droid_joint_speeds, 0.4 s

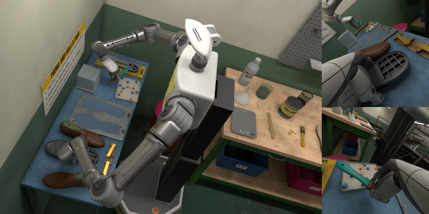R joints 36 52 -53 89 97 -101 -109, 459 -356 77, -15 -11 -98, -86 50 7, 22, tips 16 32 133, 24 71 135, 6 70 135, -11 46 60. L joints 31 54 -64 102 85 -44 -55, 484 221 9, 0 0 -100, 1 100 0, 78, tips 11 -5 134, 25 -99 136, 6 -98 135, -11 -100 131. Torso joints 891. Base. Camera 231 931 1439, -6 -64 -76, -95 -18 24

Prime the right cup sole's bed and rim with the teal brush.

[-0.03, 0.06, 0.18, -0.17, 0.29, 0.11, 0.80, 0.93, -0.003, 0.000, 0.000, 0.000, 0.000, 0.000, 0.000, 0.000, 0.000, 0.000, 0.000, 0.000, 0.00, 0.00, 0.00, 0.00, -0.01, 0.00, 0.01, 0.50, 0.001, -0.007, 0.000, -0.003, 0.005, 0.000, 0.000, 0.005, 0.000, 0.000, 0.001, 0.000, 0.000, 0.000, 0.000, 0.000]
